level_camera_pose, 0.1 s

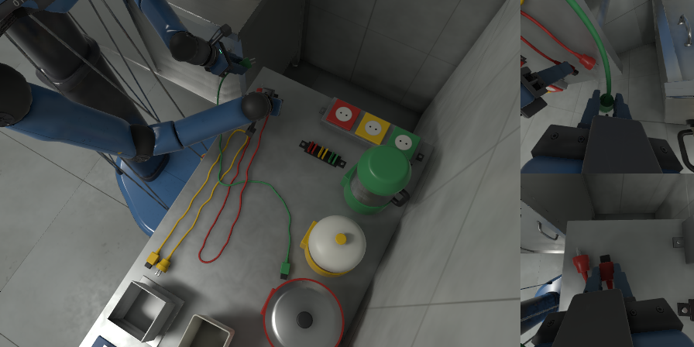R -2 1128 637, 21 83 52, 94 -3 -33, 25. L -100 1052 723, 60 76 24, -38 0 93, 27. Base. Camera 1174, -3 94 33, 100 4 0
R500782409521583552594497467025 L475763431560576524462500593027 B500500500

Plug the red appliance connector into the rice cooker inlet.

R500777408521583552594497467010 L475763431560576524462500593010
